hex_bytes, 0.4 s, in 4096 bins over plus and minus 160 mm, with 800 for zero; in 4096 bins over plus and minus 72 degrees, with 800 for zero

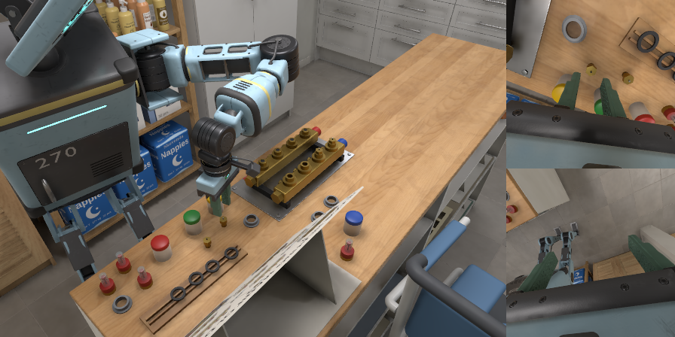R -647 419 370, 0 100 0, -80 0 -59, 110. L -98 690 668, 0 100 1, -46 0 -89, 32. Base. Camera 763, -2 65 76, 100 3 0

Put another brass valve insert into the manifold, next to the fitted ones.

8008008008008008000007FB80B825800800800B55800800800
